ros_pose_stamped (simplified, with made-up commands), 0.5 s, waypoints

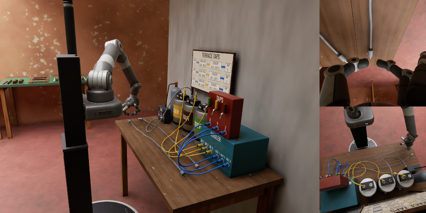R 390 545 75, -10 25 -96, -99 1 10, 19, tips 0 -22 158, 30 125 157, 0 20 160, -30 125 156. Base. Camera -150 -1258 696, 40 87 -28, 91 -41 2
pose: {position: {x: 0.3901, y: 0.5453, z: 0.0746}, orientation: {x: -0.694, y: 0.708, z: 0.123, w: 0.052}}
gripper: {position: 0.0185}
thumb: {thumb_x: 0.0000, thumb_y: -0.0221, thumb_z: 0.1579}
index: {index_x: 0.0303, index_y: 0.1251, index_z: 0.1566}
middle: {middle_x: 0.0000, middle_y: 0.0197, middle_z: 0.1603}
ring: {ring_x: -0.0303, ring_y: 0.1246, ring_z: 0.1565}
base: {forward: 0.0000, left: 0.0000, turn_left: 0.000}

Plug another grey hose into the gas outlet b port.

pose: {position: {x: 0.3900, y: 0.5446, z: 0.0042}, orientation: {x: -0.695, y: 0.708, z: 0.108, w: 0.057}}
gripper: {position: 0.0188}
thumb: {thumb_x: 0.0000, thumb_y: -0.0222, thumb_z: 0.1585}
middle: {middle_x: 0.0000, middle_y: 0.0200, middle_z: 0.1601}
ring: {ring_x: -0.0303, ring_y: 0.1247, ring_z: 0.1564}
